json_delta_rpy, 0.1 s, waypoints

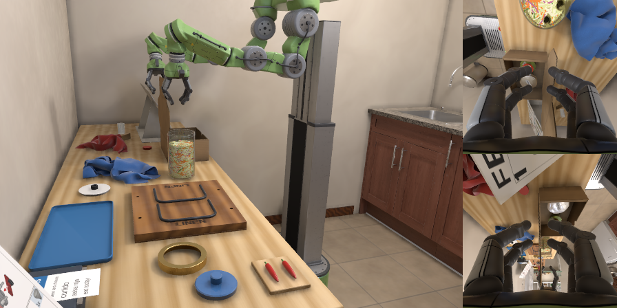R 613 -185 273, 0 47 -88, -100 0 0, 26, tips 19 -21 147, 18 21 147, -18 20 147, -18 -21 147. L 582 178 273, 0 -18 -98, 100 4 -1, 25, tips 18 21 147, 18 -21 146, -18 -21 146, -18 20 146. Base. Camera 797 1566 460, -29 -92 -28, -95 30 2

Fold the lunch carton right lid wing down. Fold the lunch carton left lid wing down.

{"right": {"position": {"x": 1.9, "y": 0.1, "z": -1.1}, "rotation": {"roll": 0.1, "pitch": 0.2, "yaw": 0.0}, "thumb": {"thumb_x": 0.0, "thumb_y": 0.1, "thumb_z": 0.4}, "index": {"index_x": 0.0, "index_y": -0.3, "index_z": 0.1}, "middle": {"middle_x": 0.0, "middle_y": 0.3, "middle_z": 0.1}, "ring": {"ring_x": 0.0, "ring_y": 0.3, "ring_z": 0.1}}, "left": {"position": {"x": 34.4, "y": 0.6, "z": 0.6}, "rotation": {"roll": -1.0, "pitch": -0.5, "yaw": -2.0}, "grip": 0.21, "thumb": {"thumb_x": 0.0, "thumb_y": 0.0, "thumb_z": 0.1}, "index": {"index_x": 0.0, "index_y": -0.6, "index_z": -0.1}, "middle": {"middle_x": 0.0, "middle_y": -0.4, "middle_z": 0.1}, "ring": {"ring_x": 0.0, "ring_y": 0.3, "ring_z": -0.2}}, "base": {"forward": 0.0, "left": -0.5, "turn_left": 0.0}}
